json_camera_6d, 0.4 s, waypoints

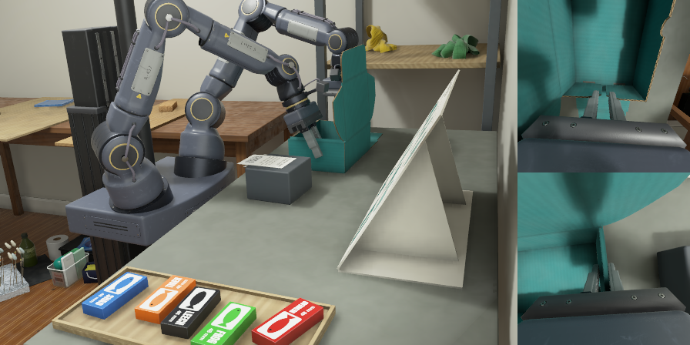R 154 -53 1354, 43 90 10, -48 32 -82, 16. L 246 -149 1533, 7 95 31, -88 -9 47, 18. Base. Camera 1237, -6 -95 -31
{"right": {"position": [0.154, -0.053, 1.354], "rotation": [0.766, -0.310, -0.563, -0.475, 0.316, -0.821], "gripper": 0.016}, "left": {"position": [0.246, -0.149, 1.533], "rotation": [-0.476, 0.306, -0.825, -0.877, -0.087, 0.473], "gripper": 0.018}, "base": [0.000, 0.000, 0.000]}

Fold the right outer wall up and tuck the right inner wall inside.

{"right": {"position": [0.154, -0.039, 1.354], "rotation": [0.766, -0.305, -0.566, -0.483, 0.307, -0.820], "gripper": 0.008}, "left": {"position": [0.245, -0.139, 1.538], "rotation": [-0.476, 0.305, -0.825, -0.877, -0.097, 0.471], "gripper": 0.021}, "base": [0.000, 0.000, 0.000]}
